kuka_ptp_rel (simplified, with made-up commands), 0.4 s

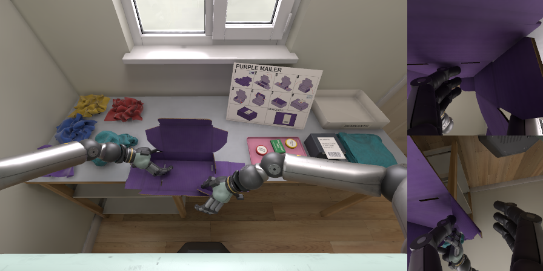R joints 50 45 -89 116 -38 -14 -36, 353 0 797, -1 64 -77, -100 7 7, 69, tips 0 -45 145, 23 42 146, 0 42 146, -23 42 146. L joints 56 57 -94 88 -21 28 -59, 509 161 798, 14 -82 -56, 99 8 14, 54, tips 0 38 145, 23 -34 144, 0 -33 147, -23 -33 147. Torso joints 760. Base. Head 0 52. Camera 125 -1 1480, 62 0 -79, 0 -100 0

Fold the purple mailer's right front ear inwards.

R: PTP_REL {A1 -0.28, A2 -0.32, A3 -0.13, A4 0.30, A5 0.17, A6 -0.68, A7 0.14}
R: GRIP(68.3)
R: SET_thumb({thumb_x 0.0, thumb_y 1.6, thumb_z -0.1})
L: PTP_REL {A1 0.00, A2 -0.03, A3 0.00, A4 -0.05, A5 -0.01, A6 0.03, A7 0.00}
L: GRIP(52.1)
